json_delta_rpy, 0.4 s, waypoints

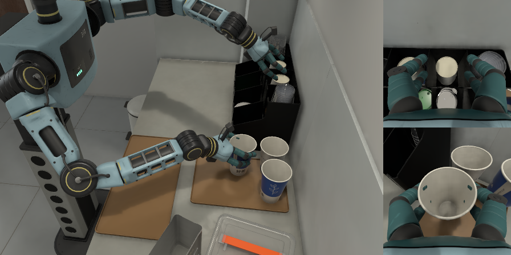R 655 -103 102, 71 50 -50, 58 -82 0, 72, tips 19 -44 131, 19 45 131, -19 43 131, -19 -42 132. L 760 160 265, 77 0 -64, 1 -100 1, 71, tips 19 44 131, 19 -44 131, -19 -48 130, -19 44 131. Base. Camera 590 -845 855, -10 74 -67, 99 13 0

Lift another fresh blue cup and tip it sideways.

{"right": {"position": {"x": -0.8, "y": 0.8, "z": 28.5}, "grip": 0.51, "thumb": {"thumb_x": 0.0, "thumb_y": 2.3, "thumb_z": 0.1}, "index": {"index_x": 0.0, "index_y": -2.9, "index_z": 0.3}, "middle": {"middle_x": 0.0, "middle_y": -1.5, "middle_z": 0.1}, "ring": {"ring_x": 0.0, "ring_y": 1.3, "ring_z": 0.0}}, "left": {"position": {"x": -99.4, "y": -10.1, "z": 26.6}, "rotation": {"roll": -8.3, "pitch": 0.6, "yaw": 2.6}, "grip": 0.65, "thumb": {"thumb_x": 0.0, "thumb_y": 0.9, "thumb_z": -0.1}, "index": {"index_x": 0.0, "index_y": -0.4, "index_z": 0.0}, "middle": {"middle_x": 0.0, "middle_y": 3.6, "middle_z": 0.9}, "ring": {"ring_x": 0.0, "ring_y": 0.3, "ring_z": 0.0}}, "base": {"forward": 0.0, "left": 0.1, "turn_left": 0.0}}
